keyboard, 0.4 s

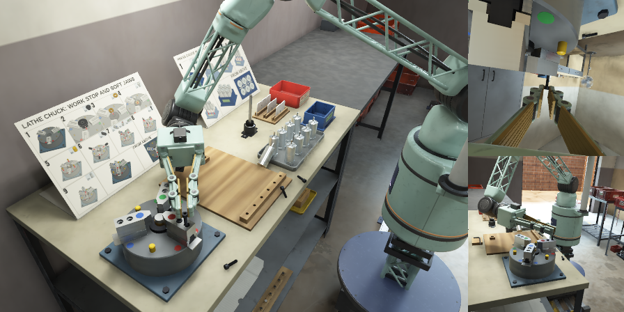R -107 525 542, 15 12 -98, 99 0 15, 11. Base. Camera 701, 0 58 81, 100 -1 0

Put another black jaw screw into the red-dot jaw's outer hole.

> f8 x11
